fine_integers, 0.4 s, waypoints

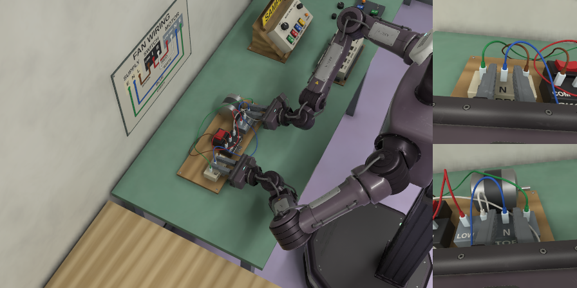R 592 -26 61, 94 -1 -33, -1 -100 0, 22. L 594 228 60, 99 0 -16, 0 -100 0, 22. Base. Camera 88 1097 1667, 28 -48 -83, -88 -48 -2
59183,-2625,6132,25646,-169,18105,2242,59407,22849,5962,23934,10,20305,2243,0,0,0

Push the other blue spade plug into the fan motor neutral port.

57713,-2651,6389,25641,-162,18109,2243,57989,22867,6204,23937,11,20299,2243,6,4,0
